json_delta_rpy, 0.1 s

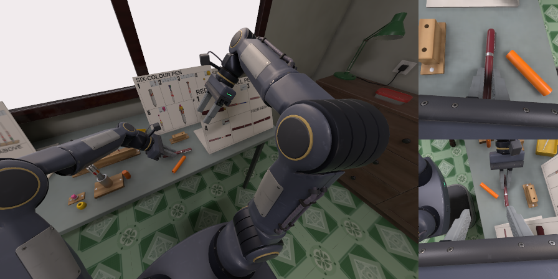R 403 -217 248, 9 55 -83, 99 -15 0, 60. L 492 -91 16, -10 -65 -75, -99 15 0, 12. Base. Camera 43 -40 528, 62 -34 -71, -48 -88 0

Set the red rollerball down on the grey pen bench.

{"left": {"position": {"x": -0.2, "y": 0.3, "z": -0.3}, "rotation": {"roll": -0.1, "pitch": 0.1, "yaw": -0.2}, "grip": 0.25}}
